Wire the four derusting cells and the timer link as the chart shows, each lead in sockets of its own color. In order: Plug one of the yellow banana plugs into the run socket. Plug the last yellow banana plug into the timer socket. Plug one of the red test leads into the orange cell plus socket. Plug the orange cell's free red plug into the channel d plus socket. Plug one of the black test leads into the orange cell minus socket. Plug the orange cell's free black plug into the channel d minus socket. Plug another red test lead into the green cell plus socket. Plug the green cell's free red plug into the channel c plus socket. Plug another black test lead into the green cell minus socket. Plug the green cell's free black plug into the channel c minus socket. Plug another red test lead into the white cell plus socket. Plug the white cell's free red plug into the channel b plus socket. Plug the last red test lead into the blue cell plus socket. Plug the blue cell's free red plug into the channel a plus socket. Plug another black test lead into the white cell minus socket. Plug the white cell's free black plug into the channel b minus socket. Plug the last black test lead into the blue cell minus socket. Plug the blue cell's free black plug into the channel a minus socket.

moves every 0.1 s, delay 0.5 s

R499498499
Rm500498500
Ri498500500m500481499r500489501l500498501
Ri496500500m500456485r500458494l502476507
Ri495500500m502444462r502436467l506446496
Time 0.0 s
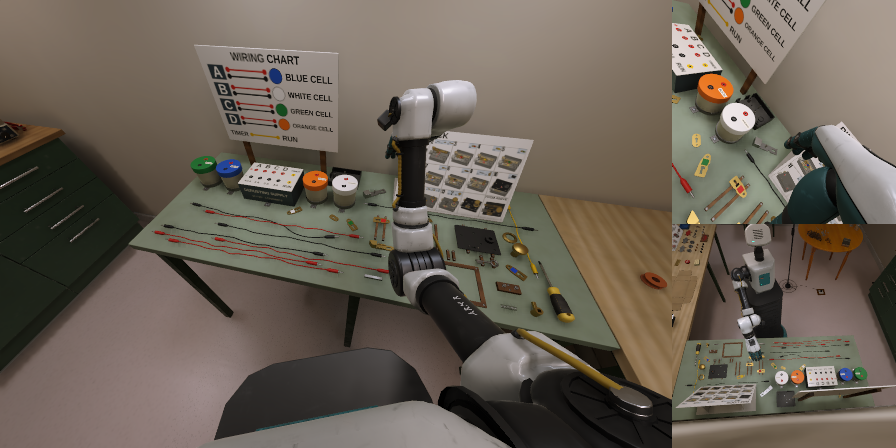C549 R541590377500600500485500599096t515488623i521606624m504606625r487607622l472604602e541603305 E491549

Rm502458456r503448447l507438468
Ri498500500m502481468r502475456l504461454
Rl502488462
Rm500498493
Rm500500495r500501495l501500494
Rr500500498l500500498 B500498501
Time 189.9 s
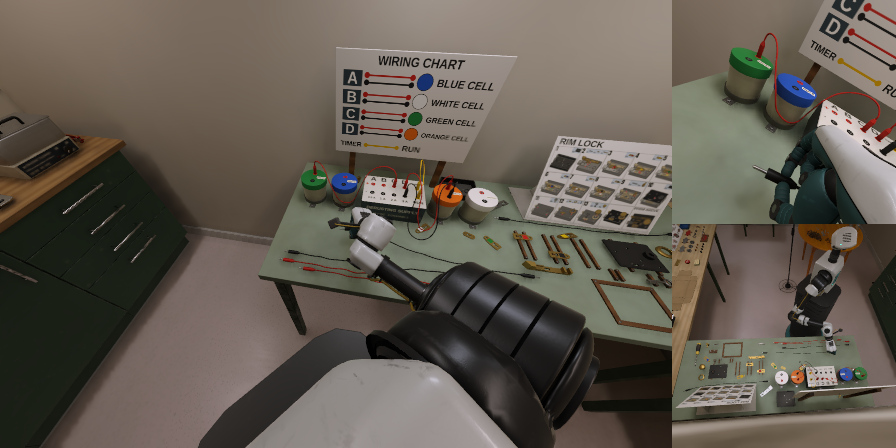C550 R513647366483597519504481598000t518535606i519556608m507545563r490543556l478542551e575621274 E462550

R467473543516489462500t502515491
R469474540514489461500i502485491
R471476536511490461500
R474478532509491463500
R477481527507492467500
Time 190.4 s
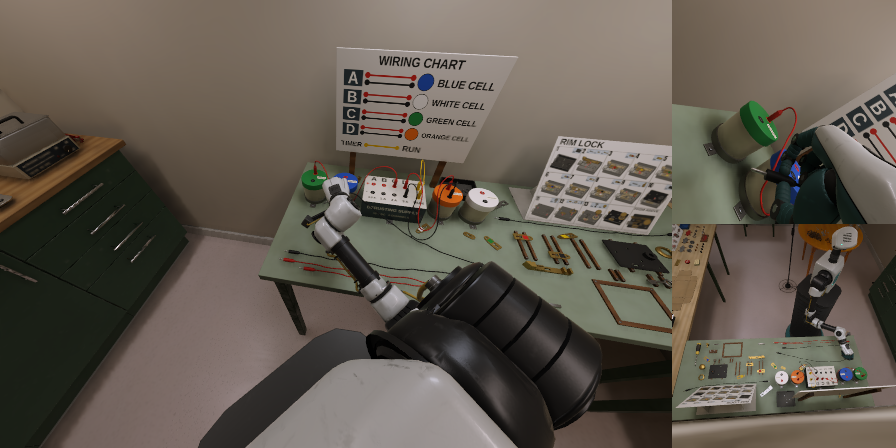C550 R498634392517582554462455581000t517535605i521555607m507545563r490543556l478542551e543631282 E462550

R481484522505493471500
R485486517504494476500
R488488513503495480500t502515492i503486490
R492492508502497488500t502510495i502490493
Rt501506497i501493496
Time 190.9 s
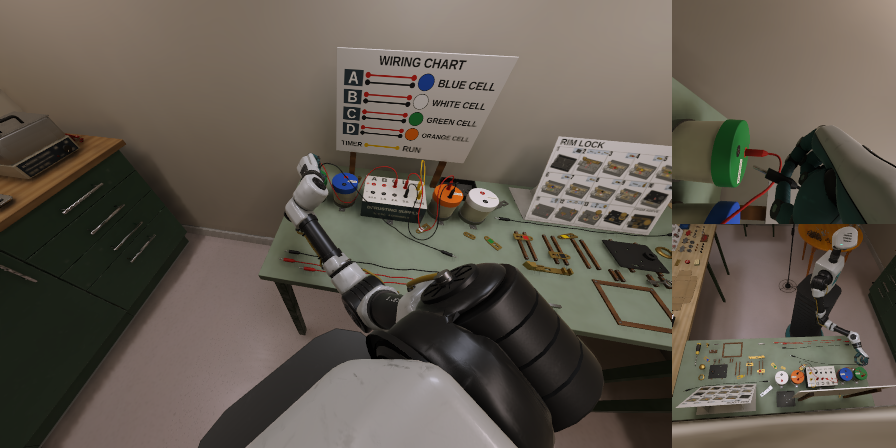C550 R486621411548549573427477564000t518536605i519555608m507545563r490543556l478542551e519626294 E462550

R499498499501500499500
hold
R500498498500500500500
hold
hold
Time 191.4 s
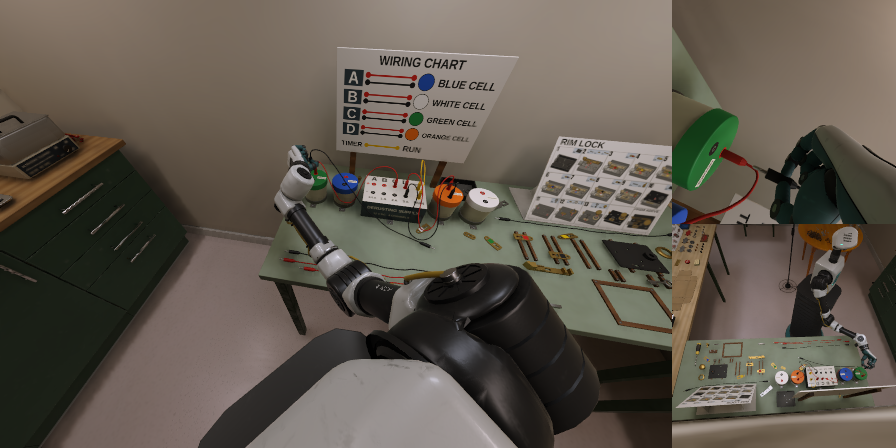C550 R480616418555528579418500558000t518535605i519556608m507545563r490543556l478542551e511620301 E462550

hold
R501513498
R501528498
R502533497
R501523498
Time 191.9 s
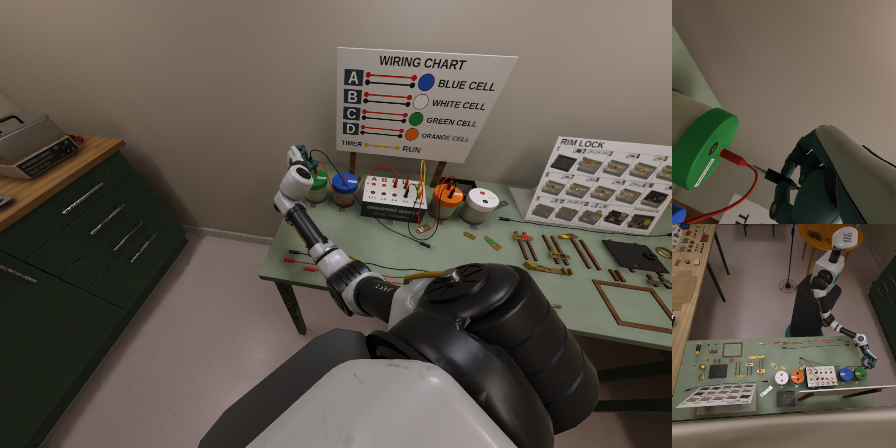C550 R480616418555527579418500558000t518535606i519556608m507545563r490543556l478542551e510620301 E462550

R500514498500499500500
R499510499
R499505499
hold
hold
hold
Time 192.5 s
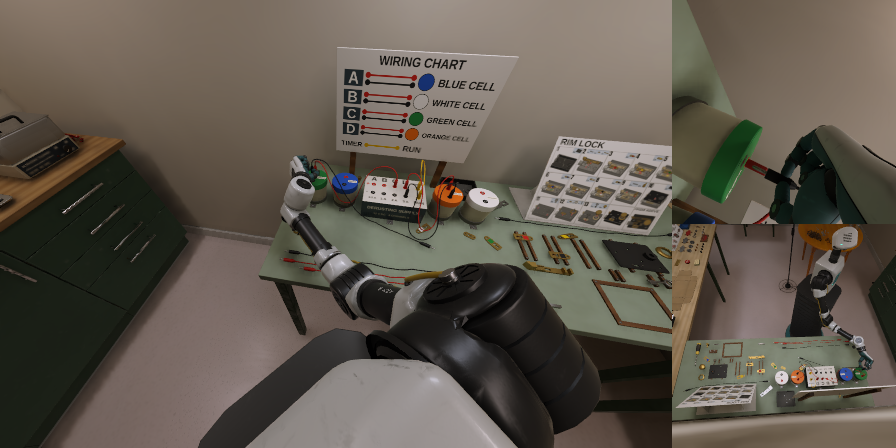C550 R481626418555527579418500558000t518535606i519556608m507545563r490543556l478542551e513622300 E462550

hold
R501498498
hold
R501497498
R501498498
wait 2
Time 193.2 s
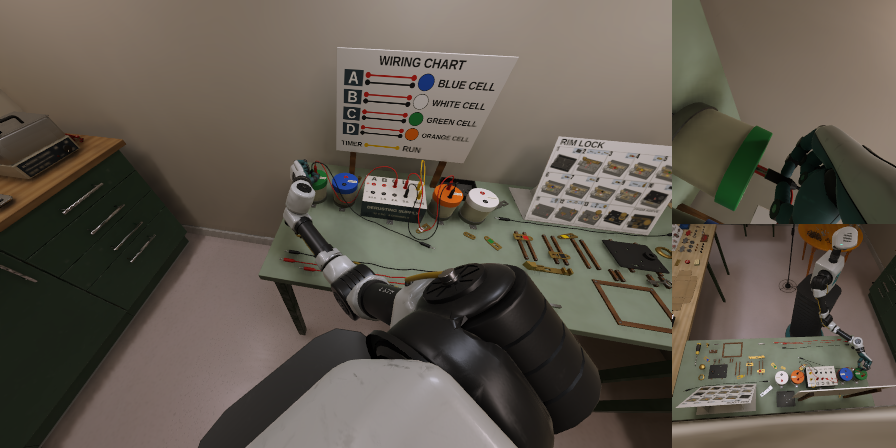C550 R480629418555527579418500557000t518535606i519556608m507545563r490543556l478542551e513622300 E462550

hold
R499500499t501507497i502492495
R499503499i502491494
R499508498
R500513497t501510495i502489493
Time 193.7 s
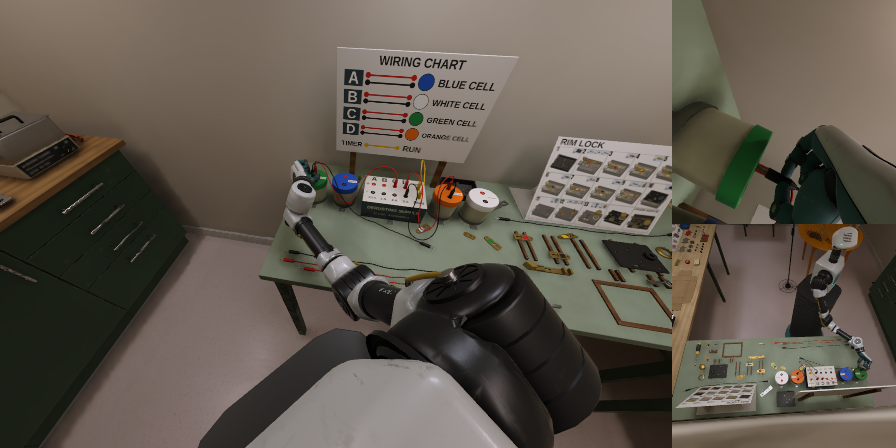C550 R481629418555528579418500557000t518535606i519556608m507545563r490543556l478542551e514622299 E462550

R501517496t502512494i503488492
R501517497t502514493i503486490
R501514497t503516491i504484488
R501513496t504517490i504482487
Rt504518489i504482486
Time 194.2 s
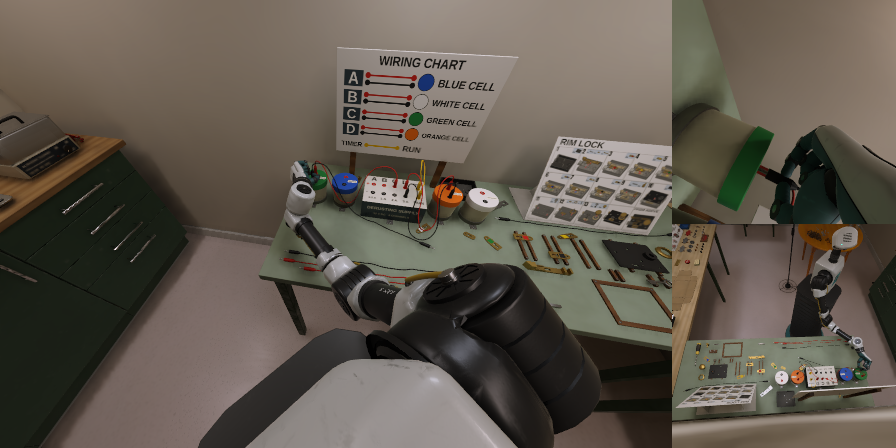C550 R480631418555527579418500557000t517535606i519555608m507545563r490543556l478542551e513622300 E462550

hold
Ri504481485
hold
hold
R501503497t502509495i502489493
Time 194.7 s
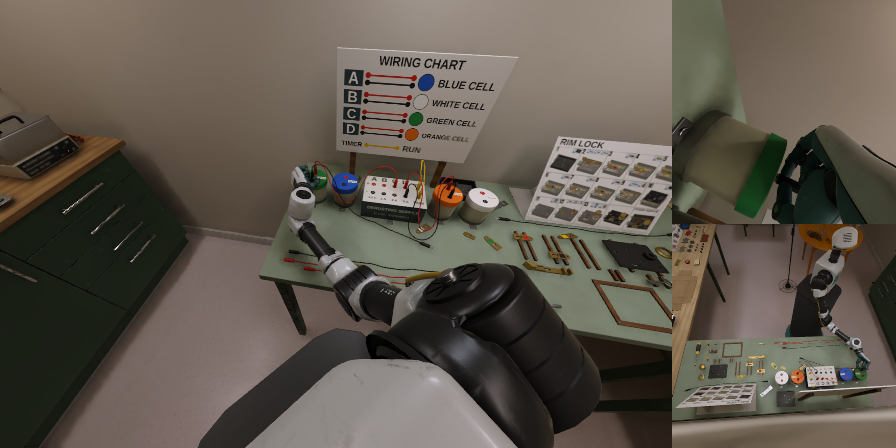C550 R480635418555527579418499557000t516536605i519556608m507545563r490543556l478542551e514622299 E462550

R501502498t500499500i500499500
R501501498t500498500i500502500
R501499498t500495501i500504500
R501496499
R500493499t500499500i500502500
R500485499
R499476499
R499471500
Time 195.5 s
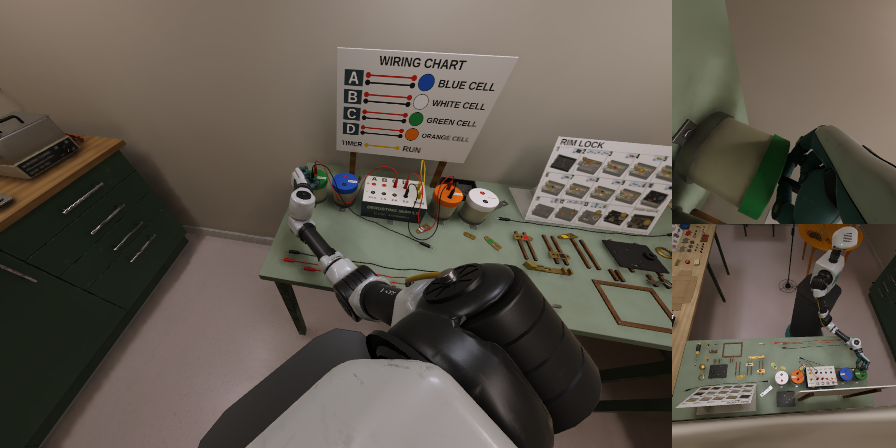C550 R481636418555528579418500557001t516535605i519557609m507545563r490543556l478542551e515622299 E462550

R499472500i499502499m500499505r500498504l500498503
R500480500t501499500m500498507l500499503
Rt501499501m500499508r500498507l501498506
Rm500500506r500500504l501499503
Rm500500505r500500502
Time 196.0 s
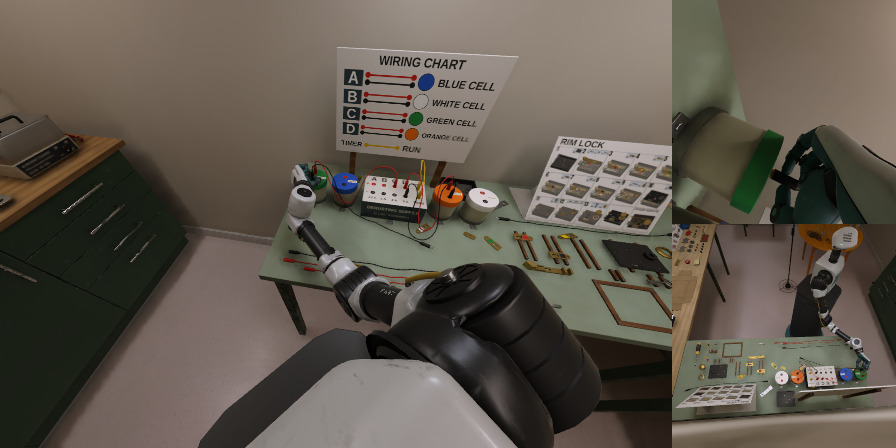C550 R481632418555527579418500557005t516533606i519560609m507545563r490543556l478542551e514622299 E462550

Ri500499500m500500502r500500502l500500502
Rt500505500i500495500m499500502r500499504l500499503
hold
Ri501495500
Ri501495500
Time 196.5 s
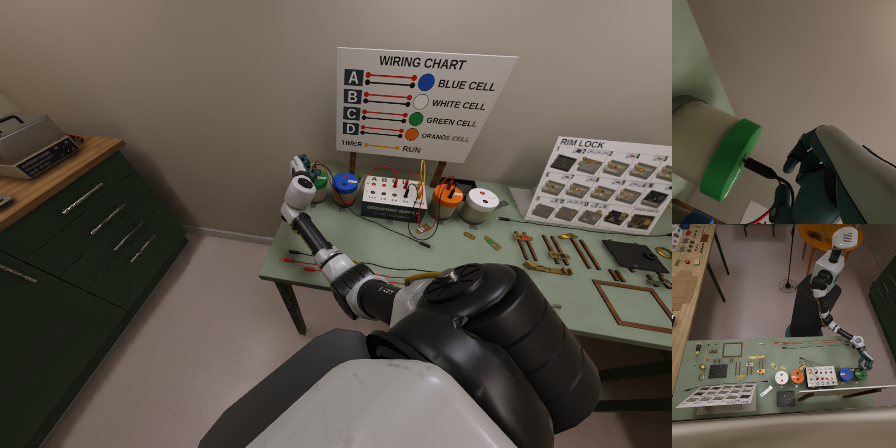C550 R481625418555528579418500557006t517533606i518562608m507544571r490541562l478540556e513622300 E462550

Ri501495500
Rt500496500i500495500
Ri500495499
Ri500495499
Ri501495499
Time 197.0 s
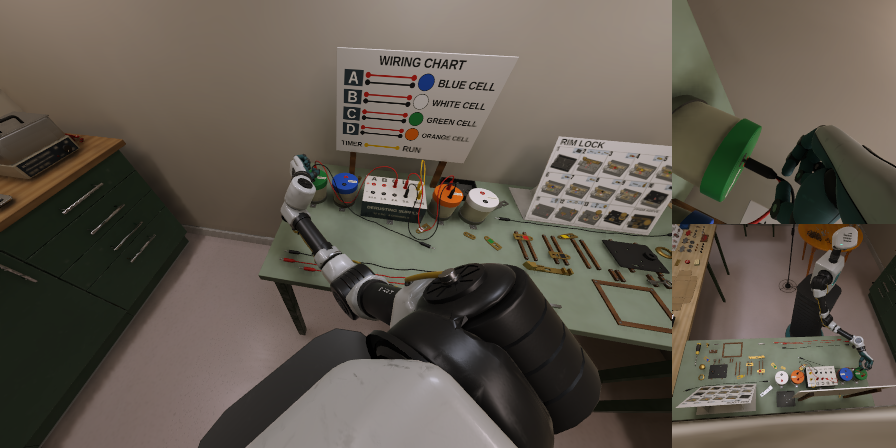C550 R481625418555527579418500557000t517537606i518558608m506543574r490540566l478539559e513622300 E462550

Rt501500500i500499500
R500501498t502512494i503490493m500500499r500500498l501501499
R500507498t503523486i504481484m501500497r500500497l501501498
R500513497t504528479i506476476l501501497
R501517496t504527481m500500497r500500497
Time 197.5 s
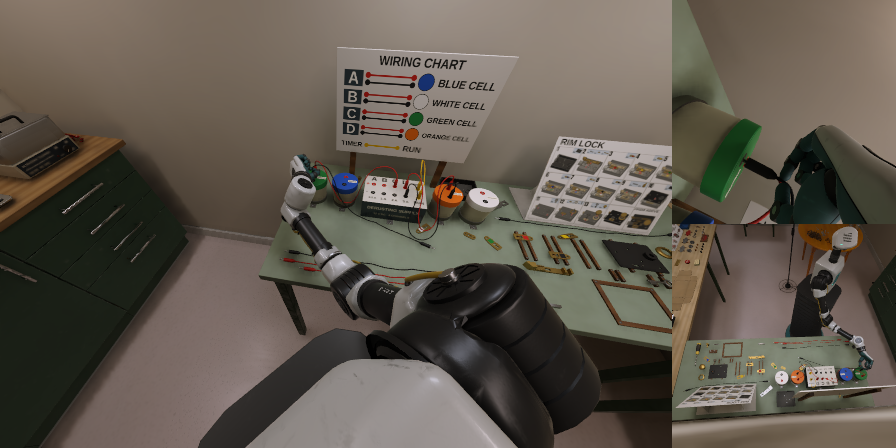C550 R481625418555527579418500557000t517534606i519552608m506543574r490540566l478539559e513622300 E462550

R501519496i506477478m500500497r500500497l500500498
Ri506476478m500500497r500500497l500500498
R501514498t505525481i507475477m500500497r500500497l500500498
R500505500t505525480i507475476m500500497r500500497l500501498
R500501500m500500497l500501498
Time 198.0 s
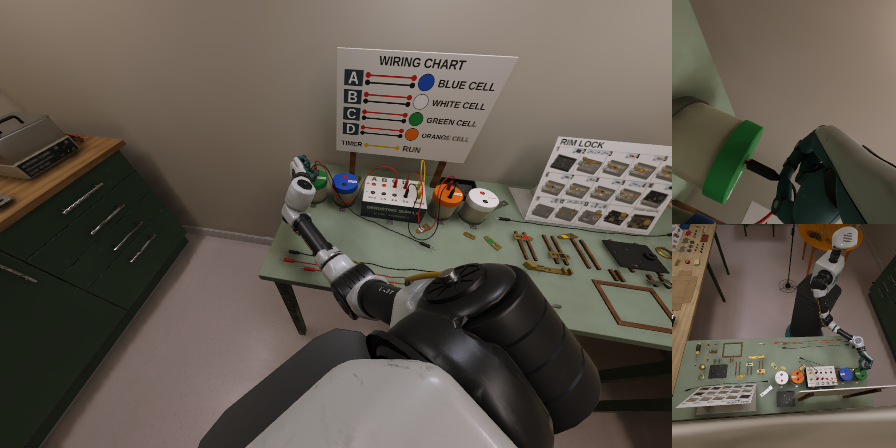C550 R481626419555527579418499557000t518539604i520549606m507543571r490540564l479540557e513622300 E462550

R500501500m500500497r500501497l500501498
Rm500500497l500501498
Rm500501498
Rr499501499l500501499
Rm500501499
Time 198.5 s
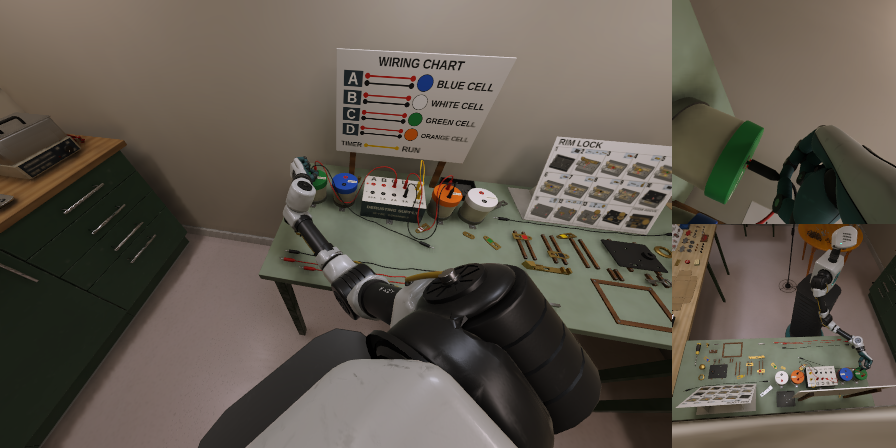C550 R481626419555527579418499557000t518541605i519550607m507543567r490540560l479540554e513622301 E462550

Rr499502499
R500510497
R501521496
R501525495
hold
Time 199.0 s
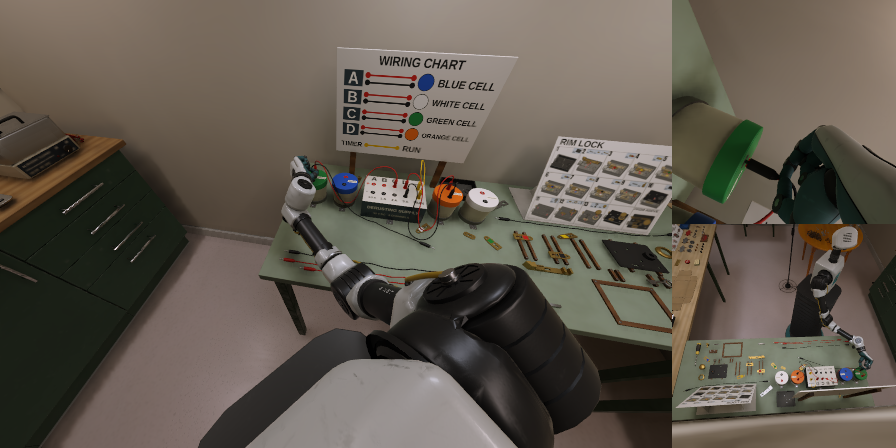C550 R481626419555527579418500557000t518541605i519550607m507544563r490541556l478542551e513622300 E462550

R500512497t505525479i507474475
R499500501500500500500
hold
hold
R500502499500500499500
hold
